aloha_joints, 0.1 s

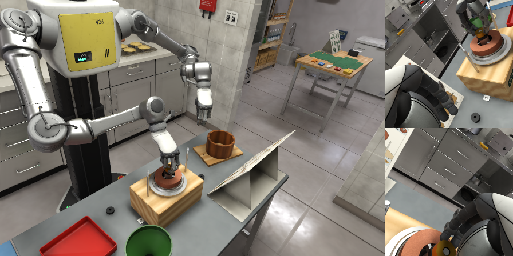R joints 50 21 -73 102 16 -95 94, 599 18 214, 0 -1 -100, 98 -18 0, 27, tips 15 30 134, 26 73 136, 6 73 136, -11 43 69. L joints 7 61 -24 133 48 -63 18, 500 297 264, 0 0 -100, -82 57 0, 25, tips 15 -30 134, 25 -71 135, 7 -71 135, -11 -44 71. Torso joints 888. Base. Camera 1099 -468 865, -53 64 -56, 72 69 10
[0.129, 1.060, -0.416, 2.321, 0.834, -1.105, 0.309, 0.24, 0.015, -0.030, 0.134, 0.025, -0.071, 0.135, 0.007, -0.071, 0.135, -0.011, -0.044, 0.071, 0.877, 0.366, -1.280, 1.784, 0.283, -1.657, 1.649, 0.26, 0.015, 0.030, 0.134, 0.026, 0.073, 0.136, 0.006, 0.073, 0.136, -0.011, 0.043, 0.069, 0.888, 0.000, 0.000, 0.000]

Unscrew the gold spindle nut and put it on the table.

[0.128, 1.058, -0.418, 2.319, 0.831, -1.104, 0.308, 0.25, 0.015, -0.030, 0.134, 0.025, -0.071, 0.135, 0.007, -0.071, 0.135, -0.011, -0.044, 0.071, 0.903, 0.479, -1.326, 1.845, 0.331, -1.395, 1.425, 0.11, 0.016, 0.043, 0.130, 0.025, 0.065, 0.134, 0.006, 0.065, 0.133, -0.011, 0.043, 0.067, 0.889, 0.000, 0.000, 0.000]
